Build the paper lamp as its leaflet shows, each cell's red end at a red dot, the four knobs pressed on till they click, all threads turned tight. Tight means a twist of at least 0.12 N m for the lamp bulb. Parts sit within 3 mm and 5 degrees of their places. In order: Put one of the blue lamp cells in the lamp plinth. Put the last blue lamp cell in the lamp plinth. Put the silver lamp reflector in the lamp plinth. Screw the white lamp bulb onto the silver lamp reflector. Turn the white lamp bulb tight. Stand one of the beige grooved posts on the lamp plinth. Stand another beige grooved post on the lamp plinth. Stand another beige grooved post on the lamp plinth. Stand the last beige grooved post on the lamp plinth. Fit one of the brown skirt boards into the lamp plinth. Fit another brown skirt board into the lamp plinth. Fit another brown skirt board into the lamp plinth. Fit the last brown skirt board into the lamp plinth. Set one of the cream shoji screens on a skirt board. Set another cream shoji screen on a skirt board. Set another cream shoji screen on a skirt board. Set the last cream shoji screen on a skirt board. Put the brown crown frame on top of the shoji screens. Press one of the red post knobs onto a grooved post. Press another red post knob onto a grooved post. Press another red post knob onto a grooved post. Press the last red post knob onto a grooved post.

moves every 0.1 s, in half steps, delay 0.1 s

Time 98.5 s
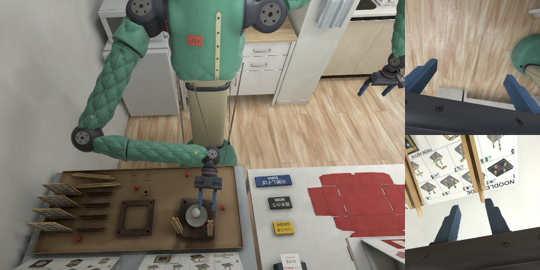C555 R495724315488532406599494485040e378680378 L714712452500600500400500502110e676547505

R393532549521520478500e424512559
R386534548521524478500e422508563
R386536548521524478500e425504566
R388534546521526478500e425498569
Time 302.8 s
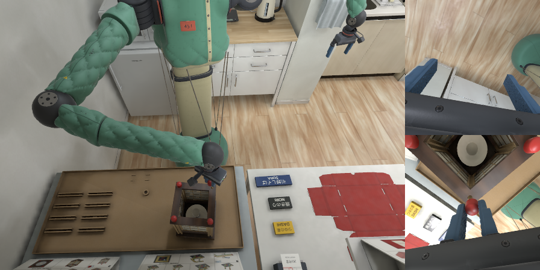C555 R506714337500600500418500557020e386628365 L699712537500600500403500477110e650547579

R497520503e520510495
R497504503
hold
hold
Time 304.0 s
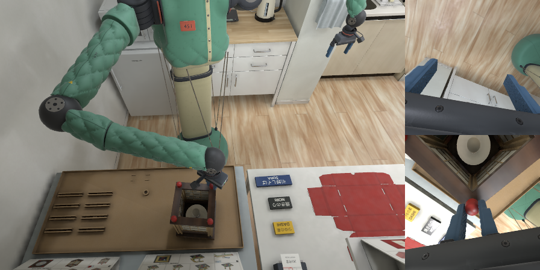C555 R506720337500600500418500558020e387630365 L699711537500600500403500477110e650547579

R497508503
R496508501
R496506501
hold
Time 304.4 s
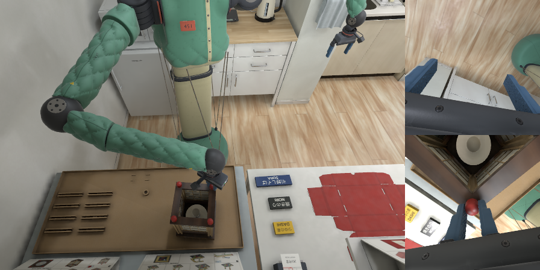C555 R506722337500600500418500558020e387631365 L699712537500600500403500476110e650547579

R497496503
hold
hold
hold
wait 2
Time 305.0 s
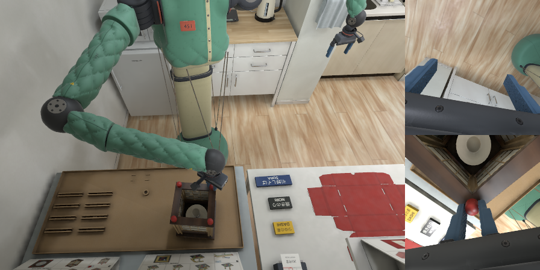C555 R506722337500600500418500558020e387631365 L699711537500600500403500477110e650547579

R497500500
R497506500
R497508503
R497512503
R496514501
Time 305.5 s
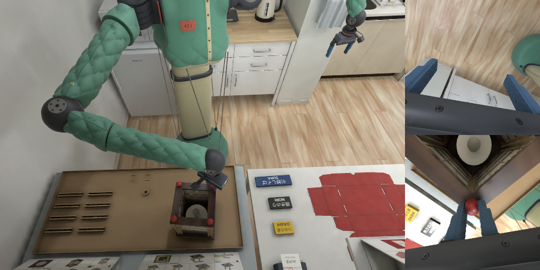C555 R506722337500600499418501558020e388631365 L699711538500600500403500476110e650547579

hold
hold
hold
R497498500 L497494500
hold
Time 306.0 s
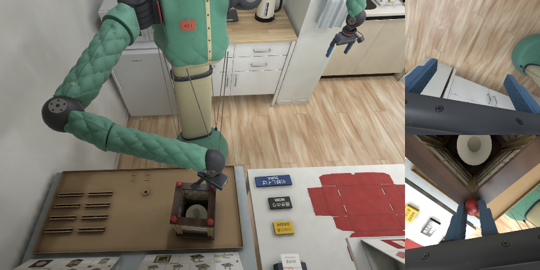C555 R506722336500600499418500558020e388632365 L699711537500600500403500476110e650547579

L497494503
hold
hold
R497496503 L497496503
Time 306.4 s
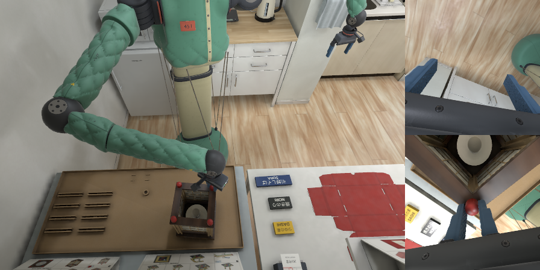C555 R506722336500600500418500558020e388631365 L699711537500600500403500477110e650547579

hold
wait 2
R497496503500500500514
hold
hold
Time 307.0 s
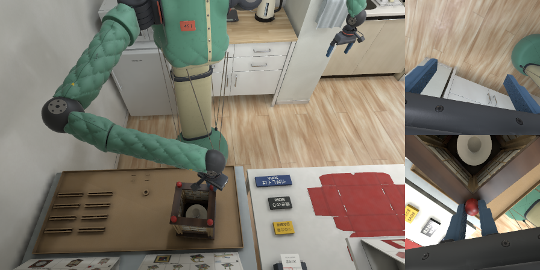C555 R506722336500600500418500558020e388631365 L699711537500600500403500477110e650547579

hold
R499496501
R497486503
R496470504
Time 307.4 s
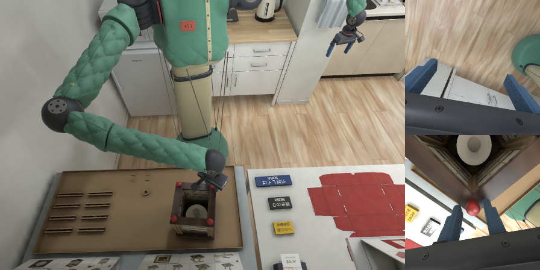C555 R506722336500600500418500558034e387631365 L699711537500600500403500476110e650547579

R495452507
R497442514499500501540 L497496503
R498442537499500501540
R497446562500500500540e496472498
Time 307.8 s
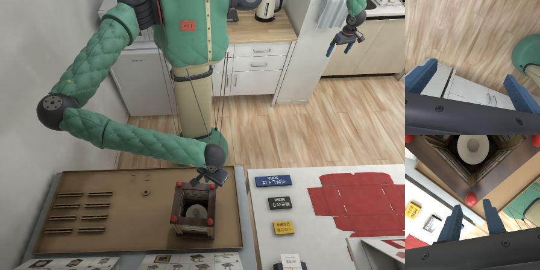C555 R506711339499600499418500558042e385626365 L699711537500600500403500477110e650546579

R495454586501500499527
R494456603
R494464603
R496466596
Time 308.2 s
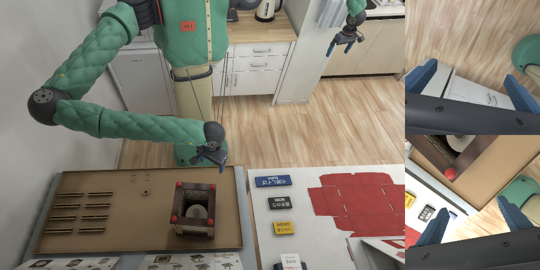C555 R506701360500600499418501558080e382622366 L699711537500600500403500476110e649547579

R496474569e513490496
R497482549
R496490525
hold
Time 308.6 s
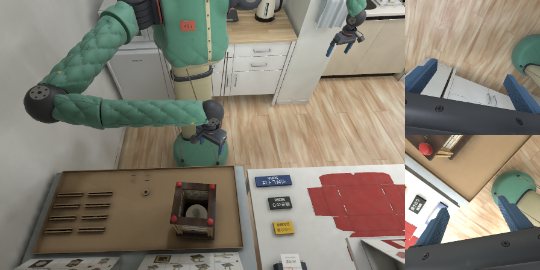C555 R506697371500600499418500558080e381620366 L699711537500600500403500476110e650547579

R497498503500500500500
R497498503
hold
hold
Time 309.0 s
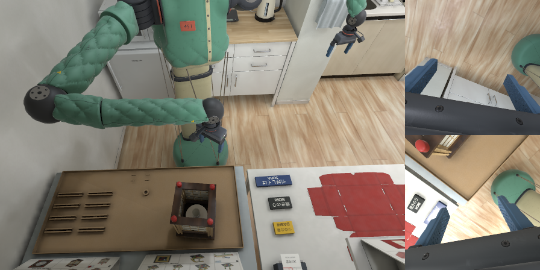C555 R506697372500600499418500558080e381620366 L699711537500600500403500477110e650547579

hold
hold
hold
hold
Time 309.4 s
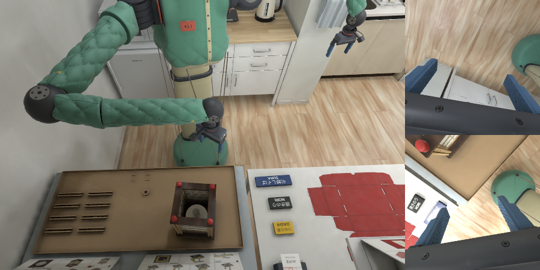C555 R506697372500600499418500558080e381620366 L699711537500600500403500476110e650547579

hold
hold
hold
hold
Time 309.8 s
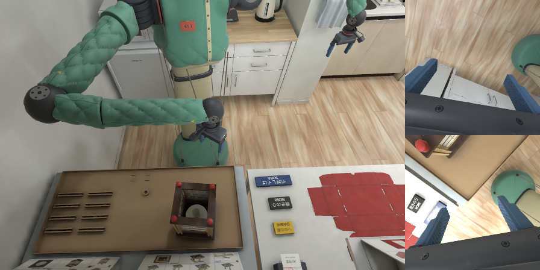C555 R506697372500600499418500558080e381620366 L699711537500600500403500476110e650547579

done
